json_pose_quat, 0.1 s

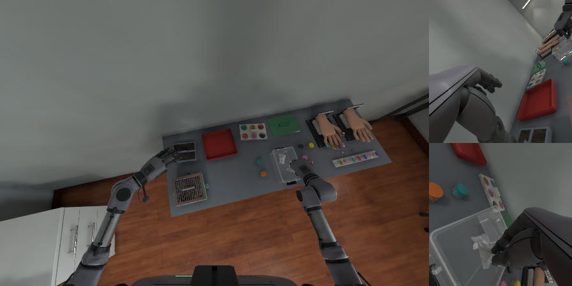R 391 -431 95, 29 -30 -91, 87 49 11, 0, tips 13 39 126, 21 52 126, 5 44 66, -12 42 59, -27 39 53. L 384 206 190, 45 -38 -81, -50 65 -58, 96, tips 15 12 123, 26 -105 124, 5 -106 125, -16 -106 122, -40 -102 103. Base. Head 0 69. Camera 216 0 898, 36 0 -93, 0 -100 0
{"right": {"position": [0.391, -0.431, 0.095], "rotation": [0.207, 0.503, 0.837, -0.056], "gripper": 0.000, "thumb": [0.013, 0.039, 0.126], "index": [0.021, 0.052, 0.126], "middle": [0.005, 0.044, 0.066], "ring": [-0.012, 0.042, 0.059], "little": [-0.027, 0.039, 0.053]}, "left": {"position": [0.384, 0.206, 0.190], "rotation": [0.156, -0.325, 0.894, -0.267], "gripper": 0.096, "thumb": [0.015, 0.012, 0.123], "index": [0.026, -0.105, 0.124], "middle": [0.005, -0.106, 0.125], "ring": [-0.016, -0.106, 0.122], "little": [-0.040, -0.102, 0.103]}, "base": [0.000, 0.000, 0.000], "head": [0.001, 1.199]}

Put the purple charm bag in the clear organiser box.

{"right": {"position": [0.393, -0.429, 0.082], "thumb": [0.016, 0.050, 0.123], "index": [0.020, 0.042, 0.123], "ring": [-0.011, 0.041, 0.059]}, "head": [0.001, 1.198]}
